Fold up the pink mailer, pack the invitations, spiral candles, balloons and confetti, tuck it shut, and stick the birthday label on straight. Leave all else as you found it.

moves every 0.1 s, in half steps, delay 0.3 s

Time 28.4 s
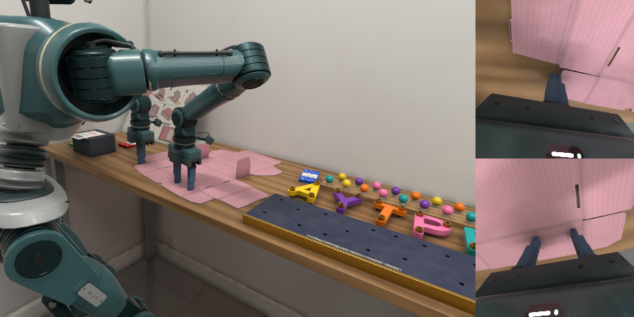C518 R464602479500600500570500429060e506507432 L418602525500600500571500429000e353533559

L518466484
L518470484
L503490500491500492500
L486512517486500483500
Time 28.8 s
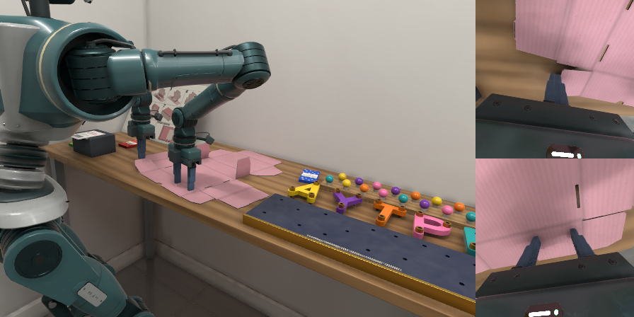C518 R464602479500600500570500429060e506507432 L419596524499600500571501430000e354531560

L479532524483500480500
L485542516480500481500
L494542506481500482500
L503534500486500486500
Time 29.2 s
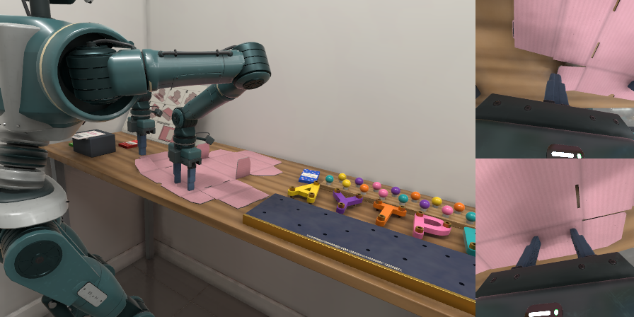C518 R464602479500600500570500429060e506507432 L419593524505600495571493430000e350530560

L508520494490500490500
L513506490493500493500
L513496490490498490500
L513490490484500485500
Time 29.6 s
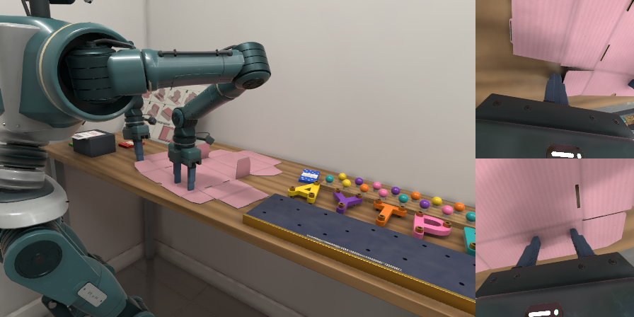C518 R464602479500600500570500429060e506507432 L417601525517597483569476431000e338533558

L517478486480500481500
L524468478480500481500
L531462471486500486500
L533466465
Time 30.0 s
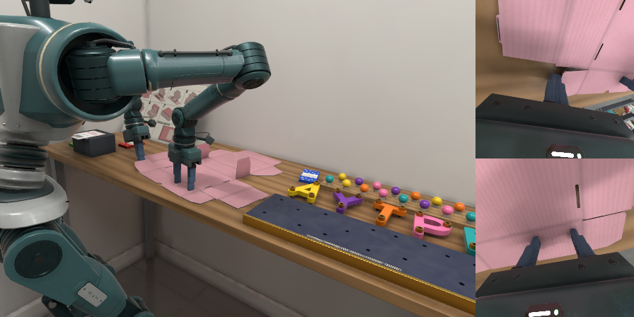C518 R464602479500600500570500429060e506507432 L419601524525594476566465434000e335533557

L538472464e543498511
L539480463
L539490463
L538500464501500501500
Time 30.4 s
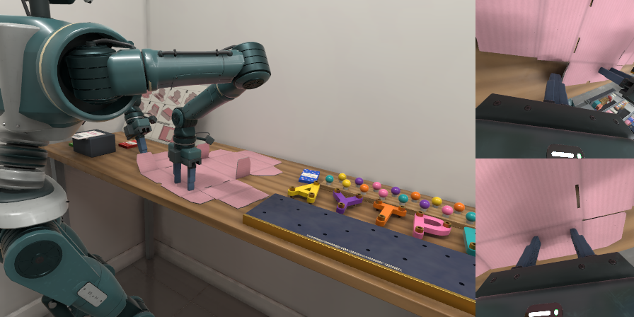C518 R464602479500600500570500429060e506507432 L424594518533588467562453438000e335533557

L535512467506500506500
L532520470512500511500
L526526473517500517500
L525530477520500519500
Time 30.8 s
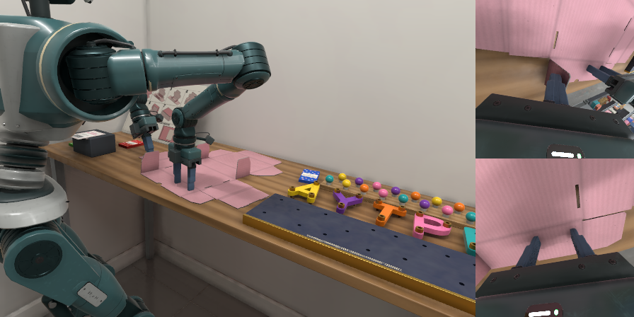C518 R464602479500600500570500429060e506507432 L432591510533589467563454437000e346534558

L525532477522500524500
R500510500500500500460 L525532477520500522500
R503490497500500500460 L518528484514500514500
R511468488500500500460 L506524494
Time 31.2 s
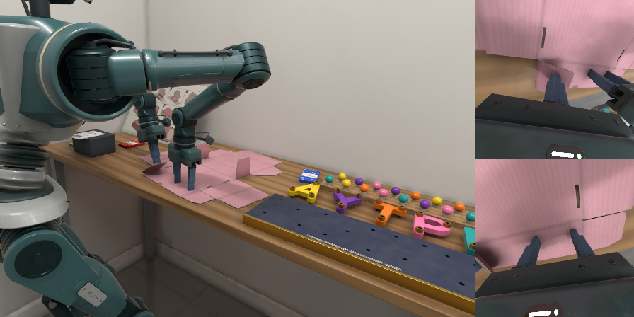C518 R464602479500600500570500429060e506507432 L438596505523595478567468433000e363537557

R536460465501500501460 L499518499
R560472441500500500462e527488401
R574486427e526508378
R577492424e518528367
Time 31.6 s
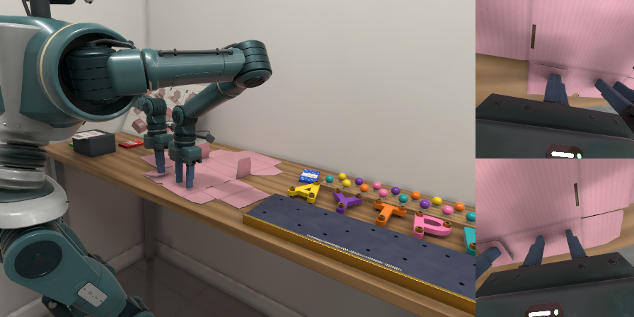C518 R464599478500600500570500429038e507505430 L442600501513598488570483431000e376539554

R577500424e506528370 L499518499
R568510430e495534387
R544528454e495532434 Le501502499
R521544481
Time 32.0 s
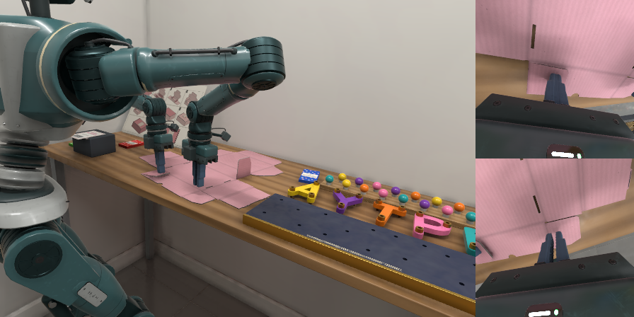C518 R478595464500600500570500429002e512506406 L442600501513598488570482431000e376539554

R507538498
R501526501
R500512500
hold
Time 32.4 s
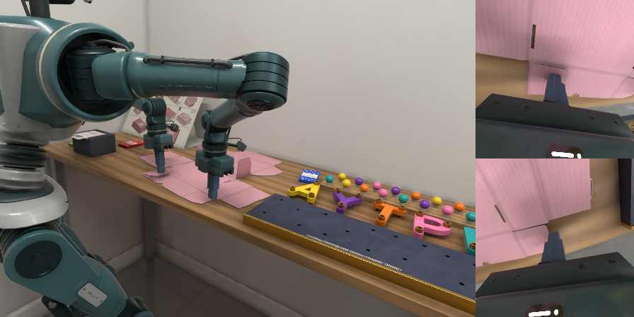C518 R488600454500600500570500429000e511513390 L442600501513598488570483431000e376538554

hold
R501506501
R501508501
R501510501
hold
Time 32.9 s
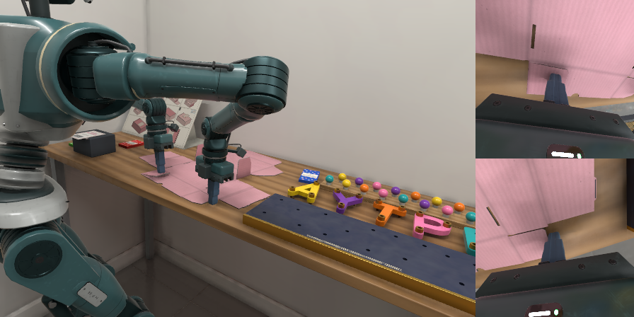C518 R488603454500600500570500429000e511514391 L442600501513598488570483431000e376538554

hold
R497506506500498500500
R493502510
hold
R496502507
R497496506
R497488506
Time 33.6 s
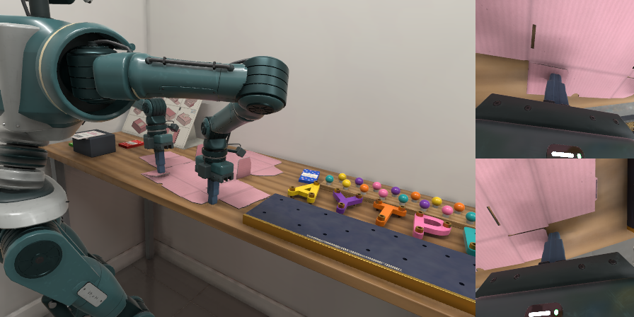C518 R488603455501600500571499430000e512514393 L442600501513598488570483431000e376538554

R496478507
R494474509
R492470511
R489466514
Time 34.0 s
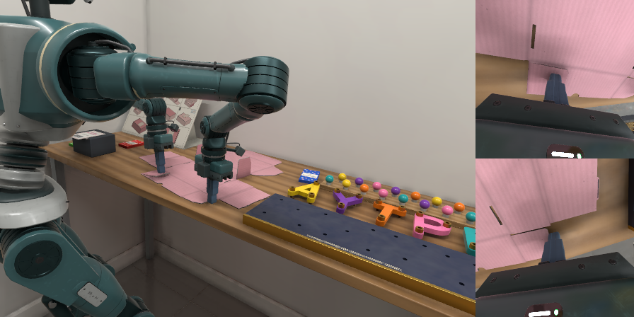C518 R487602455501600499571499430000e512514393 L442600501513598488570483431000e376538554

R485464519
R485470519503500503500
R500490503509500508500e495496476
R517512486516500515500e488508441
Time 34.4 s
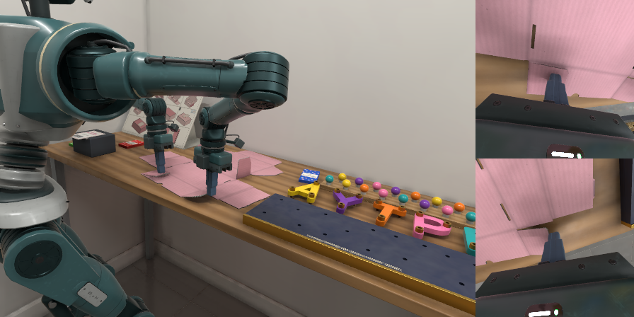C518 R486596456501600499571499430000e511511392 L442600501513599488570483431000e376538554

R522532480520500519500
R517544486519500521500
R508542494517500517500
R499534501514500514500
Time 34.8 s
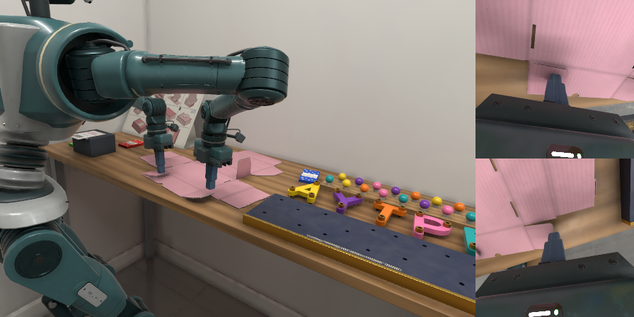C518 R486593456496600504571506430000e511510387 L442600501513598488570482431000e376538554

R493520507510500510500
R492508511507500507500
R490498513510500510500
R490490510516500515500
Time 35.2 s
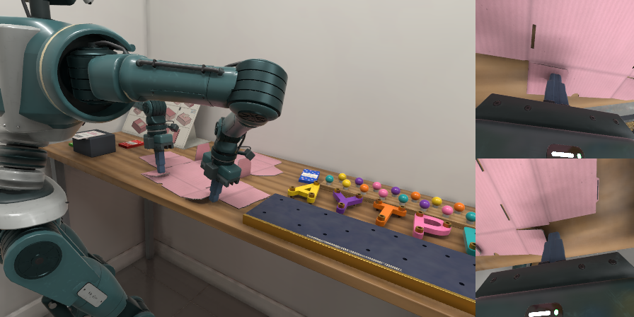C518 R488601454483597517569524432000e508515378 L442600501513598488570483431000e376538554

R488476516520500519500
R481466523520500519500
R471464530513500513500
R467466535504500507500
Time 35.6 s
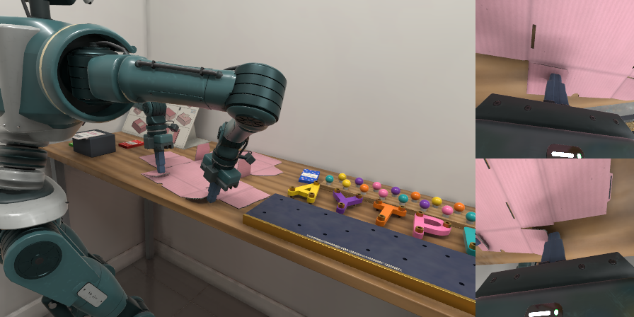C518 R486601456476594524567535434000e507517376 L442600501513598488570483431000e376538554

R464472537e515486534
R461480540
R461490540
R464500537
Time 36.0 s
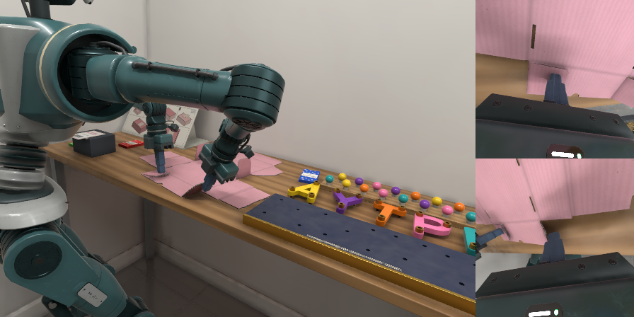C518 R481594461467588533563547438000e507517374 L442600501513598488570483431000e376538554

R467512537496500496500
R468520533488500489500
R474526527483500483500
R478530523478500479500
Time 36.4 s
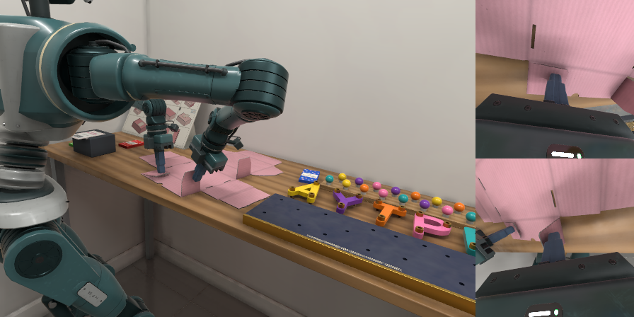C518 R473591469467589533563546438000e510515384 L442600501513598488570483431000e376538554

R478532526477500478500e500492609
R478532526478500479500e491494613
R485528519487500485500
R494522506 L500514500499500501540
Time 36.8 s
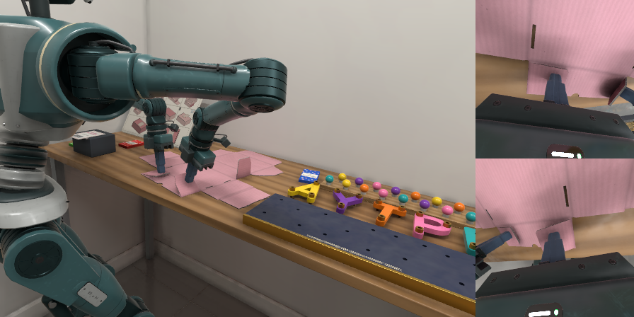C518 R467596475477595522567531433000e512515402 L442600501513598488570483431000e376538554

R499518501 L504486504499500501540
L510456513499506501540
L516438518503528500540
L522446518506552500540
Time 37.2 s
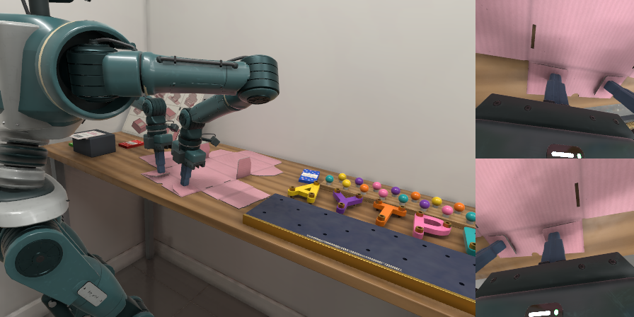C518 R464600478489599512570517431000e511514418 L442600501513598488570482431002e376538554

L531464519507566498540
L537478522508572500540
L541488523508572500540
L544496523508572500535
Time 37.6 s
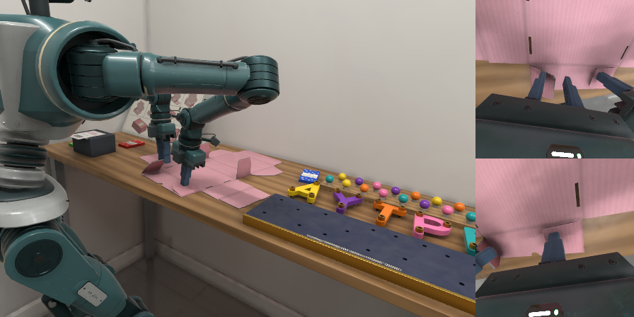C518 R464600478489599512570517431000e511514418 L445590504510599488555485418039e379532555

L546500525508572500500
L544502523508572500500
L544508523508572500500e536486482
L541516523508572500500e535490481
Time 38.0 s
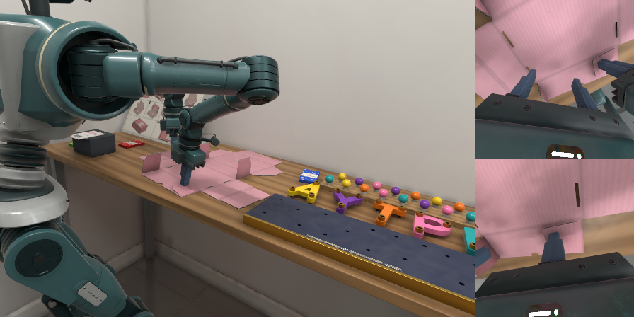C518 R464600478489599512570517431000e511514418 L453587509504599491507490401075e386528553

L533528518507572498500e528500483
L520542511507568498500
L509558506507544498500
R499514501 L503566503
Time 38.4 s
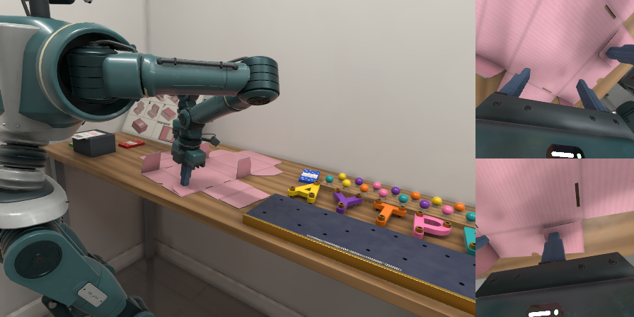C518 R464600478489599512570517431000e511514418 L462588513500600496456497410092e395526548

R489496506499500501500 L501560501500502500500
R479472507497500503500 L500546500
R463448498496498501500 L500528500
R453442480493498502500e497466509
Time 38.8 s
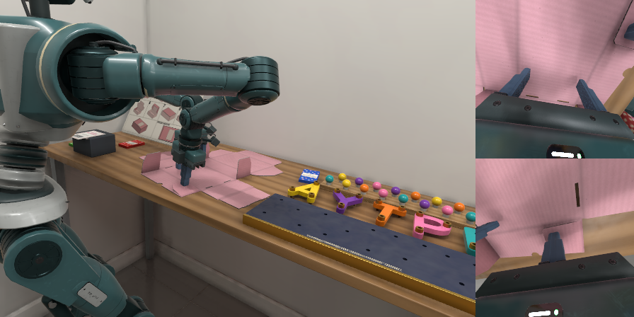C518 R464600478489599512570517431000e511514418 L465599515500600501430500429092e398530545

R451462453493500502500e500472497
R462488430492500503500e505488477
R500512419492500503500e509504448
R536526426493498502500e510506426
